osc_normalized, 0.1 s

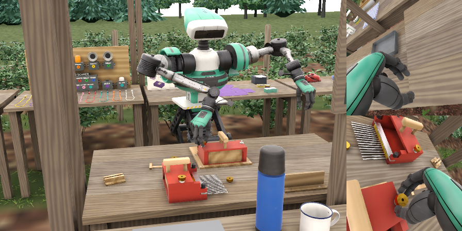R 514 -242 941, 0 0 -100, 48 -88 0, 26, tips 15 26 124, 24 66 125, 6 68 125, -10 43 56, -22 42 50. L 432 378 1009, 0 2 -100, -100 -8 0, 32, tips 15 -23 124, 24 -70 126, 6 -70 125, -10 -40 66, -21 -39 59. Base. Camera 1879 -911 1505, -90 35 -28, 37 93 -3

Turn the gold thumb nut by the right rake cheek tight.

[-0.003, 0.004, 0.002, 0.003, 0.006, 0.318, 0.40, 0.000, 0.000, 0.000, 0.000, 0.010, 0.000, 0.000, 0.000, 0.000, 0.001, -0.014, 0.013, -0.002, -0.013, 0.013, 0.000, 0.000, 0.000, 0.000, 0.000, 0.000, 0.34, 0.000, 0.000, 0.000, 0.000, 0.000, 0.000, 0.000, 0.000, 0.000, 0.000, 0.000, 0.000, 0.000, 0.000, 0.000, 0.000, 0.000, 0.000]
